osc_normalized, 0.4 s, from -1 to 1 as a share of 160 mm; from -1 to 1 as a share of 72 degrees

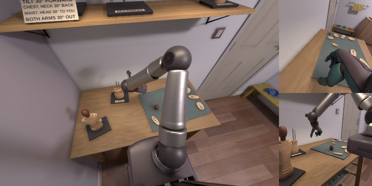R 564 11 151, 46 0 -89, 0 -100 0, 37, tips 15 11 125, 15 82 126, 6 43 74, -10 40 66, -22 39 59. Base. Camera 16 138 805, 61 -13 -79, -21 -98 0

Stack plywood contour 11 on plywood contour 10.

[0.003, -0.577, -0.062, 0.001, 0.000, -0.013, 0.37, 0.005, 0.040, -0.004, 0.001, -0.039, -0.004, 0.005, 0.000, -0.006, 0.001, 0.001, -0.002, 0.000, 0.000, 0.000, 0.000, 0.000, 0.000]
